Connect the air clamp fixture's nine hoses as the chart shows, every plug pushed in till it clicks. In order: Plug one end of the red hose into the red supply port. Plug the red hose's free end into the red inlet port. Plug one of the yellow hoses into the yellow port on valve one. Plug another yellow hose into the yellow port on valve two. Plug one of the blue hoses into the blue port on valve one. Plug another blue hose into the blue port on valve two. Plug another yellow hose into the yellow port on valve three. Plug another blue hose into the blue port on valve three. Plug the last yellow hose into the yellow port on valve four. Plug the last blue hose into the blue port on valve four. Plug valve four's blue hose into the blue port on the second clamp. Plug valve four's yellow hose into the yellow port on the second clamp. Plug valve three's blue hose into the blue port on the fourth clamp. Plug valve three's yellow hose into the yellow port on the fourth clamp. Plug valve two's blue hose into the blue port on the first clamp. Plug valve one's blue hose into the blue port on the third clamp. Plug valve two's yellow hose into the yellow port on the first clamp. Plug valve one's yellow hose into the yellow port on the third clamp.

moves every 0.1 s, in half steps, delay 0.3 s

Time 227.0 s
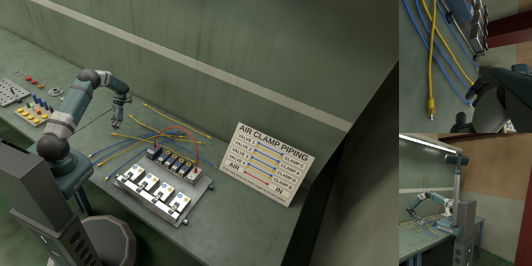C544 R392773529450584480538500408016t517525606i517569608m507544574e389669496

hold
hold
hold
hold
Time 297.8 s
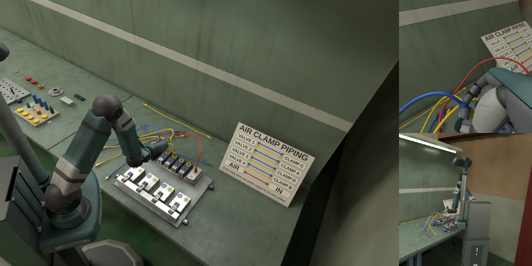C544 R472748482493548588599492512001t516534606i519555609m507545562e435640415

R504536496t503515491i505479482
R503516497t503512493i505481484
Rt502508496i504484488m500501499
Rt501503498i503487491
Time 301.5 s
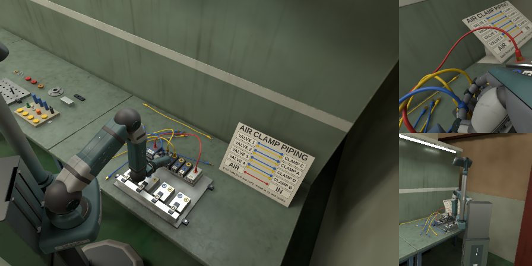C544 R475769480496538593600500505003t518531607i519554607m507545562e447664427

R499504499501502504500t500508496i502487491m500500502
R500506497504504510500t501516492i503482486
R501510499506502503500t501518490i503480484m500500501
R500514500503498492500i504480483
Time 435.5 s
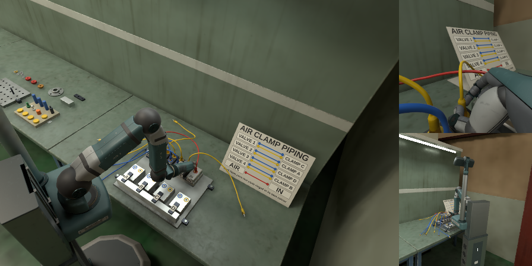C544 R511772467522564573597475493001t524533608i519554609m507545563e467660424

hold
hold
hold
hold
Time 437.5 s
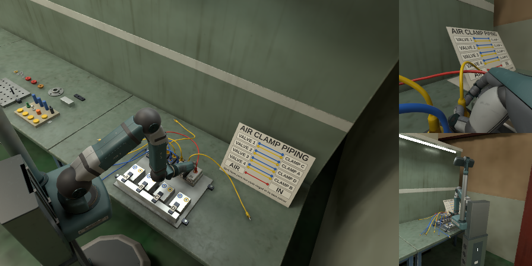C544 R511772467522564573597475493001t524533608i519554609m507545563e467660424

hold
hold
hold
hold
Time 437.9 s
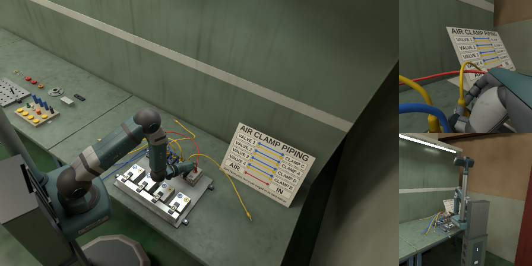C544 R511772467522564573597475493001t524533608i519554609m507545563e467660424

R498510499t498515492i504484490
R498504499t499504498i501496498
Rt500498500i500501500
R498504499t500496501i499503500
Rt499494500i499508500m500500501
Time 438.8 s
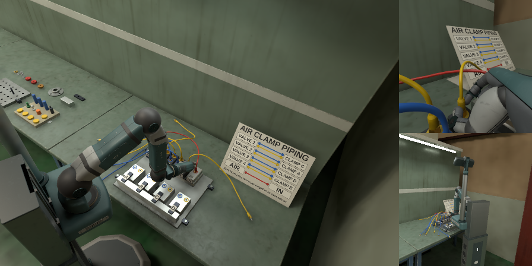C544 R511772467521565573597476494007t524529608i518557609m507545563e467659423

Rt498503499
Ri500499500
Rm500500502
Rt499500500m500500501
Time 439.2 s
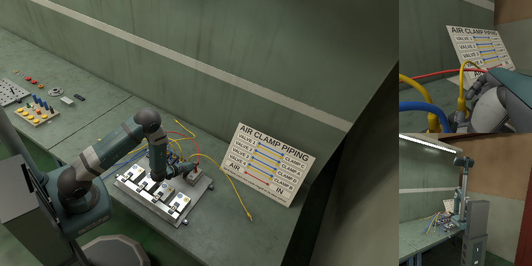C544 R511772467521565573597476494015t519526607i518567607m506544571e467660424

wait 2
R497480488500502500500
R492458477503504500500
R492432477
R496410485500502500500
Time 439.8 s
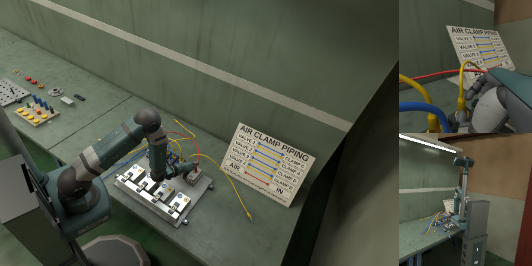C544 R511772467521565573597476494013t518527607i518567607m506544574e467660424

R496398489
R493396490500502503500
R490394493501502506500
R488394496498500509500
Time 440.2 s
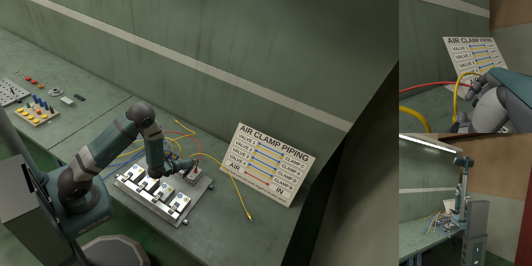C544 R510758463523564573597476491013t517527607i518566607m506544574e460647417

R486394499497500510500
R484396498499500512500
R481396499498500513500
R477398498497500518500
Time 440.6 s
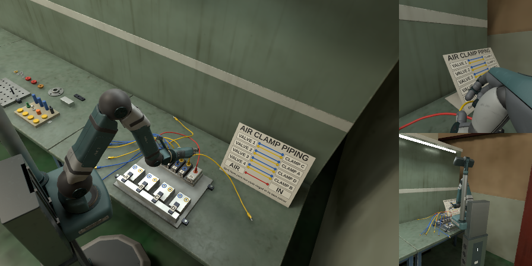C544 R508735461521565573597480490013t517527607i518566607m506544574e442627405

R467402498495502524500
R460414498495504531500
R452438497492504534500
R451462496491504536500
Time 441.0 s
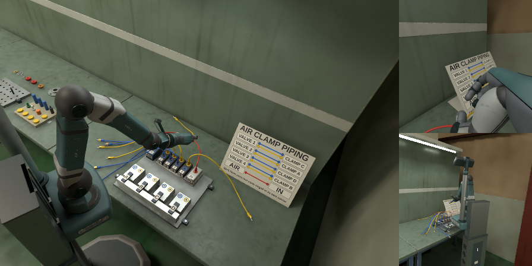C544 R503713460515568571599490489013t517527607i518566607m506544574e419617389

R450480498488506536500
R450494498488506536500
R448500499487506535500
R448502499485506534500
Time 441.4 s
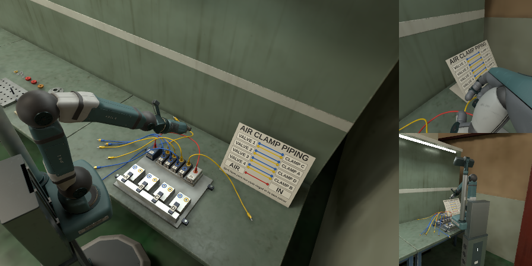C544 R493699459500573568598513486013t517527607i518566607m506544574e403615378

R447502498485508534500
R446502500482508534500
R446502500481508533500
R446504500479506532500
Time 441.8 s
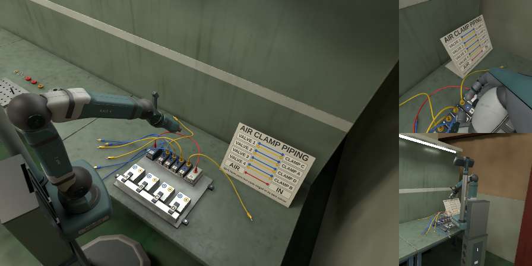C544 R483697458486577562592534480013t517527607i518566607m506544574e400615375

R446504500479506529500
R444502501477508528500
R444502501474508528500
R443504500473506527500
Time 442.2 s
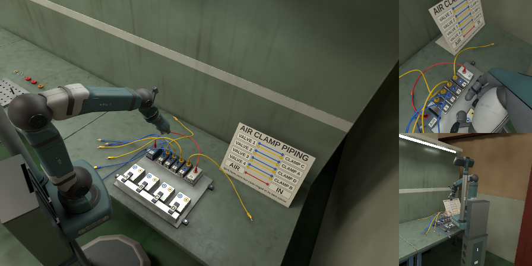C544 R469697456469579553578553467013t517527607i518566607m506544574e401615375

R443504500472504524500
R444504498469504522500
R446504500467504521500
R448504499467504518500
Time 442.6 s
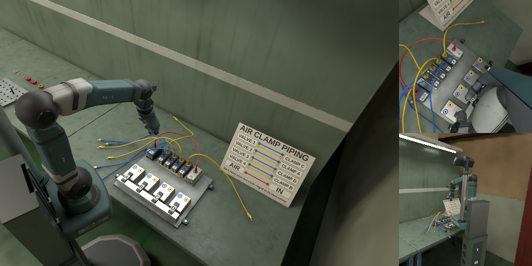C544 R456697455455580541564560453013t517527607i518566607m506544574e404615378

R447504498465502517500
R448504496465500514500
R450508498464500511500
R450514498463498510500
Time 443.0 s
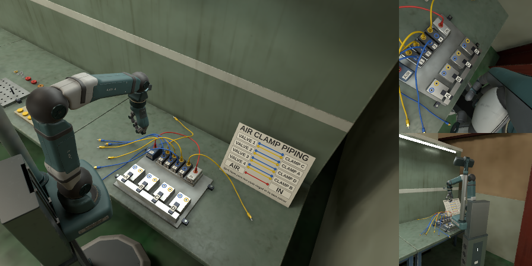C544 R445697454446580526555557439013t517527607i518566607m506544574e409615384

R450530498462496507500
R450546500463496503500t500498500i500502500
R453568500466496502500
R457588498470494500500
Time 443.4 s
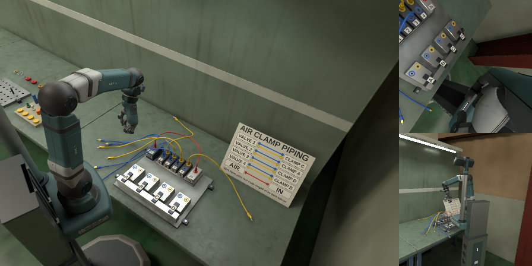C544 R430698453439579503550541424013t517527607i518566607m506544574e412616393

R467598498476494499500
R472602497480496497500
R477604498482496497500
R478602499485496497500
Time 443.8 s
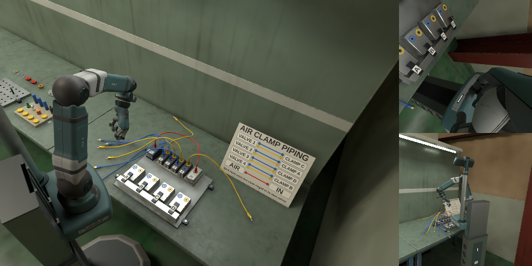C544 R419712452438576480552521417015t517525607i518568607m506544574e414621409

R480596500488496496500
R482584501490496497500
R486566499492496497500
R491546498495498496500
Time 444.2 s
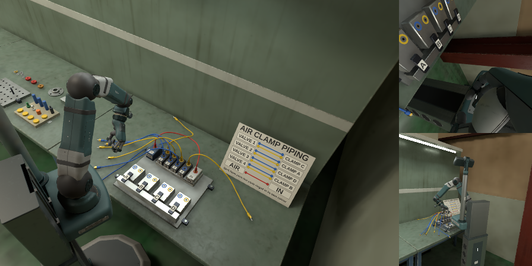C544 R413735451441573467555507417016t517525607i518568608m506544574e415630427

R496524499
hold
hold
R501498498
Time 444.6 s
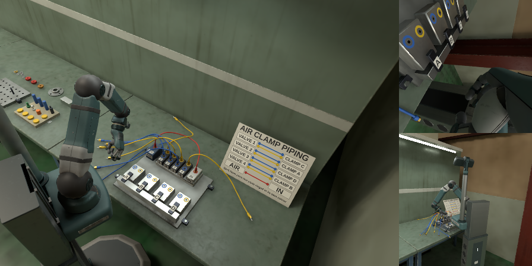C544 R410750451443572460558500418016t517525607i518568608m506544574e414640439

hold
hold
B496500500
B484500500
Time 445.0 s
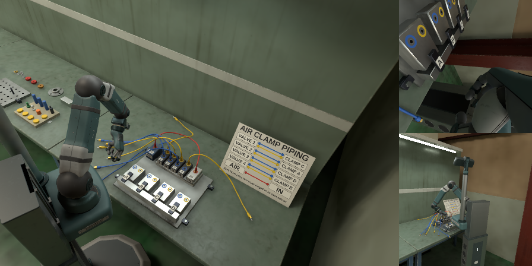C544 R410751451443572460558500418016t517525607i518568608m506544574e414640439

B468500499
B456500496
B450501495
B451501496
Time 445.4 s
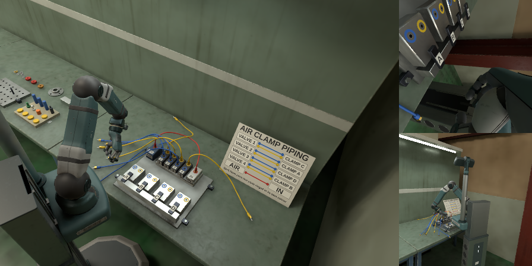C544 R406751448443572460558500419016t517525607i518568608m506544574e411640438

B459501498
B473501499
hold
hold
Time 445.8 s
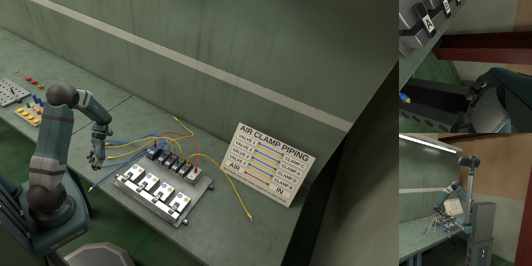C544 R389751435444572460558500418016t517525607i518568608m506544574e395640425

hold
hold
hold
hold
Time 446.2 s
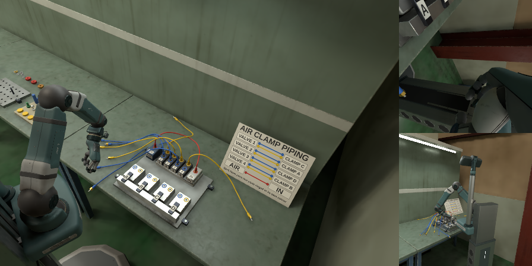C544 R387751432443572460557500418016t517525607i518568608m506544574e390640421

hold
hold
R500504500 B500500500
R502524501
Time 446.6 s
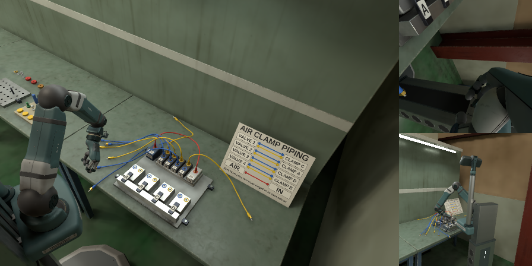C544 R386751432443572460558500418016t517525607i518568608m506544574e390640421

R503548502
R504572505
R504588505500502500500
R503592502
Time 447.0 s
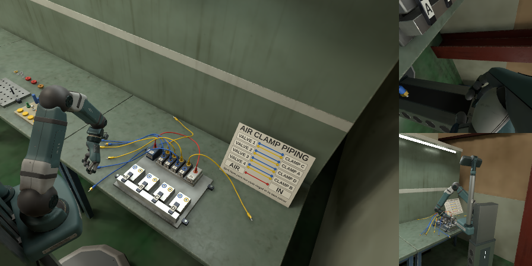C544 R386754432443572460558500418016t517525607i518568608m506544574e390641422

R502586504
R502568504
R502546501
R500524500
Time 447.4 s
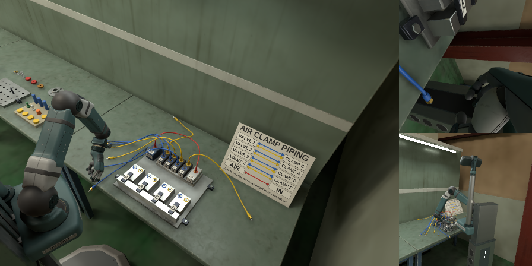C544 R387771433443572460557499418016t517525607i518568608m506544574e392654432

R500508500
hold
hold
R500504497509498502500t500502500i500499500
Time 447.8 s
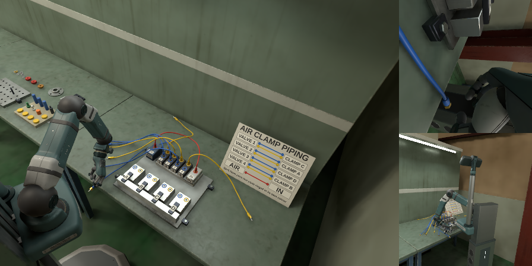C544 R387782434443572460557500418016t517525607i518568608m506544574e393663437

R498512496515496503500t500504499i500496499m500500498
R498520493522494504500t500502499i500499499m501500500
R498524493526494505500t500504499i500497499m500500498
R499524494525494503500t500499500i500501501m500500501
R499524494520496503500
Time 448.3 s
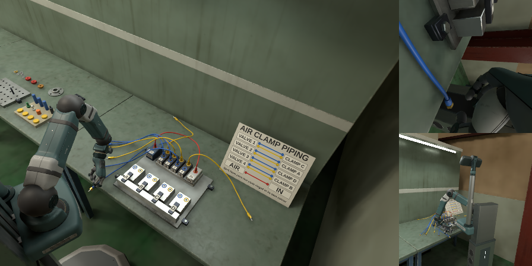C544 R387784434442573464558505419014t517527606i518567607m506544574e393661436

R498524496512496501500
R498524499506498499500m500500501
R500516500503500500500
hold
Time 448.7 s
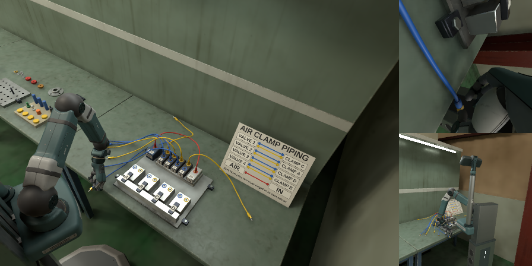C544 R387789433442577474561521424012t517528606i518566608m506544573e393658434

hold
hold
Rt500504500i500495500
hold
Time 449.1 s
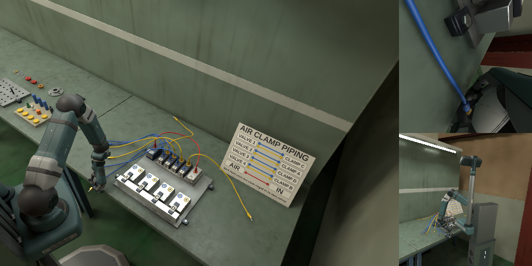C544 R387793433442578476562523425013t517527606i518567608m506544574e393659435

Rt500504500i500495500
Rt500503500i500495500
Ri500495500
Rt500502500i501495500
Ri501495499
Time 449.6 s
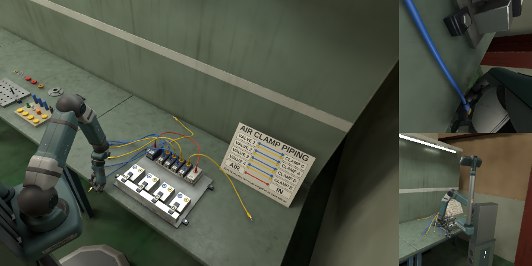C544 R387793433442578476562523425007t517531606i518562608m506544574e393659435

Rt500500499i500498498m500500499
Rt501503498i501496497m500500497
Rt501506497i501494496
Ri501495497m500500497
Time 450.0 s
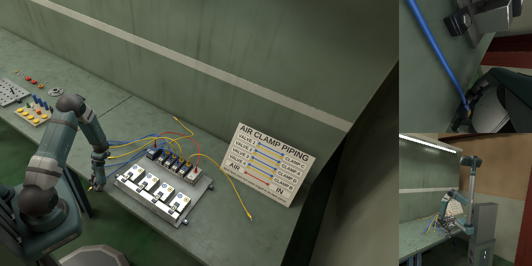C544 R387793433442578476562523425004t517533606i518558609m506544574e393659435

Rt500506498i501493497m500500497
Rm500500497
Rm500500497
Rm500500497
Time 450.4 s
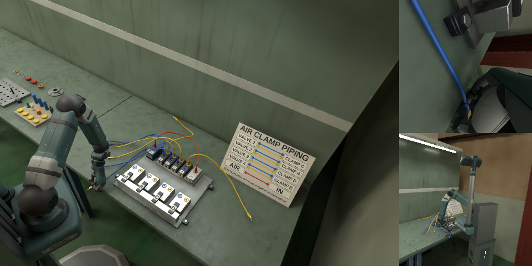C544 R387793433442578476562523425002t518534605i518558607m506544571e393659435

R501496498t501508496i502491495m500500497
R501478498t501514492i503485490m500500497
R498456499t502519488i504480486
R488438499502496501500i504480486m500501498
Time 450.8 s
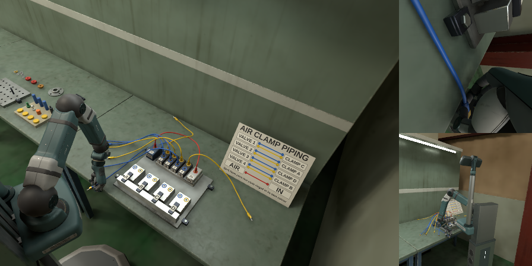C544 R387793433442578476562523425002t518534606i518558608m506544567e393659435

R476430495503490500500t503520488i504479485m500501498
R454430491506480502500t503518491i504482488
R438432487508472503500t503519489i504480486
R432428487508468503500
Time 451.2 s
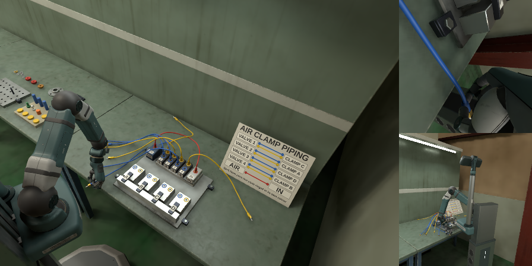C544 R386784432442578476563523426000t517535605i519556608m506544564e391652431

R439422492509468504500
R453414500510474507500
R462406507510478507500
R472402511508484506500
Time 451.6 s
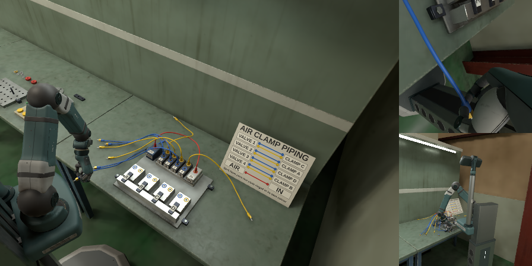C544 R373768430447579470575528440000t517535605i519556608m506545563e380638419

R477400515509486504500
R479400515510486507500
R481400516510488507500
R481400516511488506500
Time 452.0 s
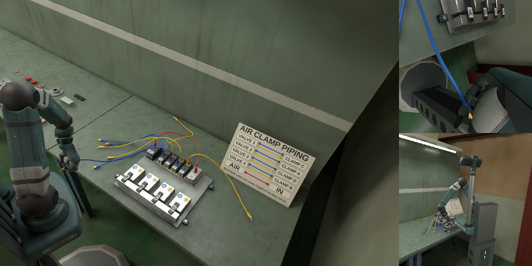C544 R363748431449580467583535456000t517535605i519556608m506545563e375626402

R481398516511490506500
R484398515512490507500
R485398517512490507500
R488398516514492505500
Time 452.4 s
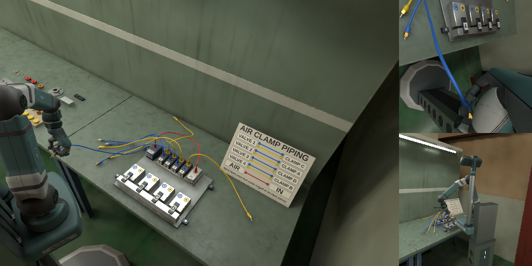C544 R358726434449580469585542468000t518535605i519556608m506545563e376619385

R490400517515494506500
R491398516515494506500
R489398514515494506500
R489398514515494506500
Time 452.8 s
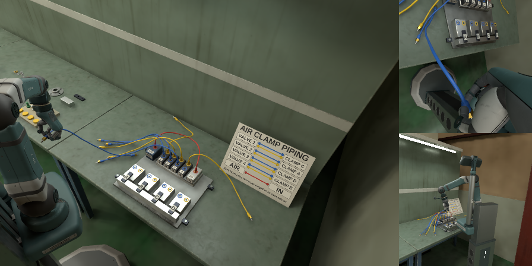C544 R354704437448581474585548479000t518535605i519556608m506545563e379616373

R489400514515494506500
R489406514514494505500
R491418513512494504500
R494436511509496504500
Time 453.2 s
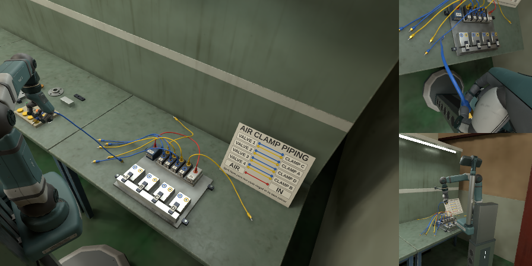C544 R351682440445582482584554489000t518535605i519556608m506545563e381615364

R498456506508496503500
R499476504
hold
hold
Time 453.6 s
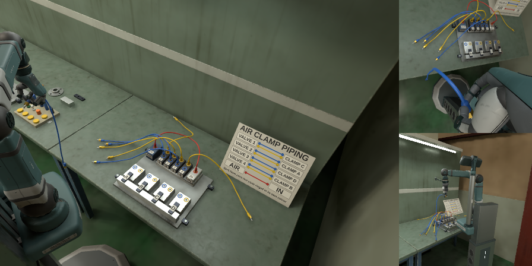C544 R348664443443581487582557497000t518535605i519556608m506545563e382615363

hold
R501500498
hold
hold
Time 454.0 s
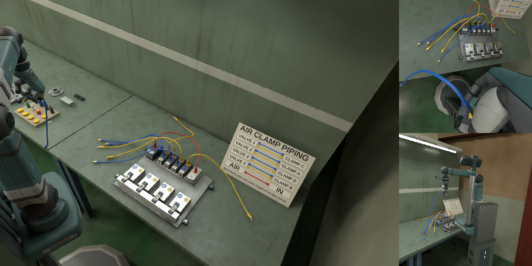C544 R348661444443581488582558499000t518535605i519556608m506545563e382615363

hold
hold
hold
hold
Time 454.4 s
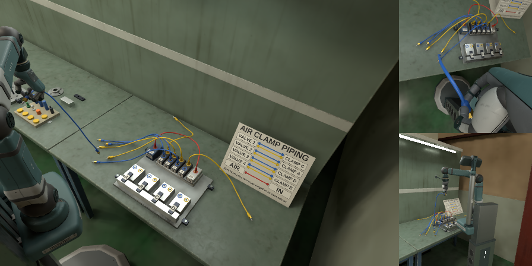C544 R348661444443581488582558499000t518535605i519556608m506545563e382615362

hold
hold
Rt503519490i504480485
hold
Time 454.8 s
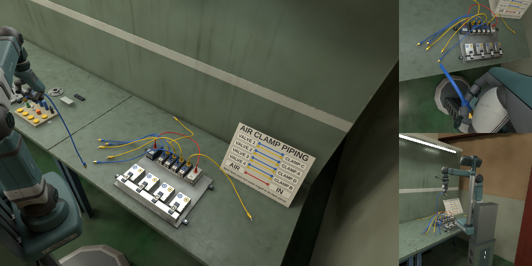C544 R348661444443581488582558499000t518535605i519556608m506545563e382615362

hold
hold
hold
hold
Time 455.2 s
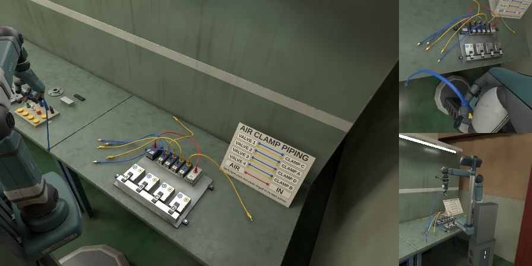C544 R348661444443581488582558499000t518535605i519556608m506545563e382615362

hold
hold
hold
hold
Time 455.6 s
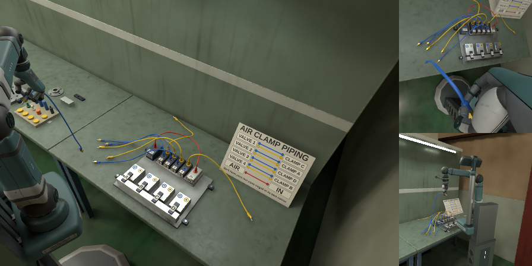C544 R348661444443581488582558499000t518536605i519556608m506545563e382615362

hold
hold
hold
hold
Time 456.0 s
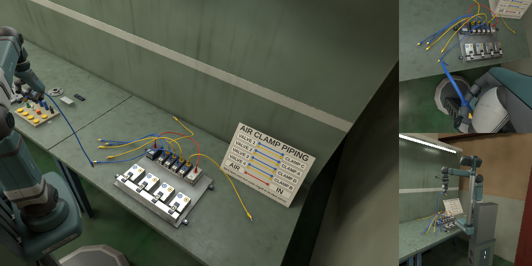C544 R348661444443581488582558499000t518536605i519556608m506545563e382615362

hold
hold
hold
hold
